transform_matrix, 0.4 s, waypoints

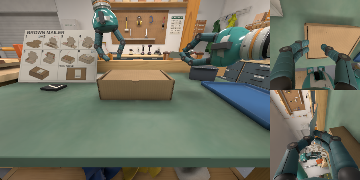R 547 -185 1003, 91 40 -11, -14 4 -99, 0, tips 0 -9 145, 12 4 146, -12 5 146. L 584 91 988, -6 -14 -99, 0 -99 14, 31, tips 0 25 146, 12 -24 147, -12 -24 147. Base. Head 0 24. Camera 196 0 1012, 91 0 -41, 0 -100 0
right matrix: 0.388 -0.138 0.911 0.547 -0.917 0.038 0.396 -0.185 -0.089 -0.990 -0.112 1.003; gripper: 0.000; thumb: 0.000 -0.009 0.145; index: 0.012 0.004 0.146; middle: -0.012 0.005 0.146
left matrix: 0.998 0.003 -0.059 0.584 -0.006 -0.990 -0.139 0.091 -0.059 0.139 -0.988 0.988; gripper: 0.031; thumb: 0.000 0.025 0.146; index: 0.012 -0.024 0.147; middle: -0.012 -0.024 0.147
base: 0.000 0.000 0.000
head: 0.000 0.419

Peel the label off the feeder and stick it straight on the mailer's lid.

right matrix: 0.540 -0.142 0.830 0.523 -0.837 0.015 0.547 -0.078 -0.090 -0.990 -0.111 0.996; thumb: 0.000 0.001 0.141; index: 0.012 -0.003 0.143; middle: -0.012 -0.003 0.143
left matrix: 0.998 0.002 -0.058 0.584 -0.006 -0.990 -0.140 0.091 -0.058 0.140 -0.988 0.989; gripper: 0.032
head: 0.000 0.417
